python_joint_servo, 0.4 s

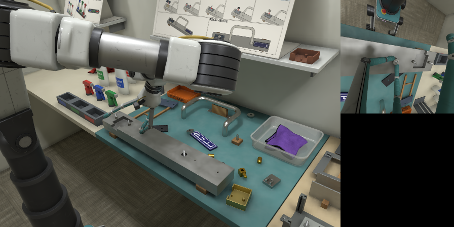R joints 71 53 -103 126 76 -55 3, 393 -71 81, -11 38 -92, 36 87 32, 102, tips 0 -15 199, 120 69 177, -17 8 202. Torso joints 452. Base. Camera -151 -769 672, 61 59 -52, 66 -75 -8
arm.servo_j([1.239, 0.919, -1.798, 2.200, 1.322, -0.953, 0.050])
arm.gripper.move(0.102)
arm.move_thumb(0.000, -0.015, 0.199)
arm.move_index(0.120, 0.069, 0.177)
arm.move_middle(-0.017, 0.008, 0.202)
torso.move(0.452)
base.move(0.000, 0.000, 0.000)

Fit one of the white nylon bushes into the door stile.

arm.servo_j([1.269, 0.936, -1.778, 2.234, 1.357, -0.988, 0.061])
arm.gripper.move(0.117)
arm.move_thumb(0.000, -0.032, 0.201)
arm.move_middle(-0.018, 0.011, 0.201)
